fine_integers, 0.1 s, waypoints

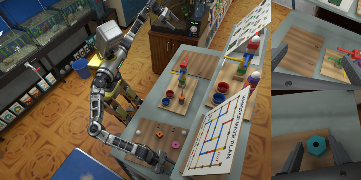R 608 -518 33, 76 4 -64, 5 -100 0, 52. L 434 319 407, 77 0 -64, 1 -100 0, 110. Base. Camera 647 -769 1010, -34 57 -75, 92 35 -16
60816,-51805,3350,-28296,-801,-13178,5160,43398,31895,40749,-28451,-132,-13312,10996,0,0,0

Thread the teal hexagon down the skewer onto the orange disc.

60786,-51813,3390,-28296,-800,-13195,1160,43366,31923,40747,-28515,61,-13269,10996,0,0,-6
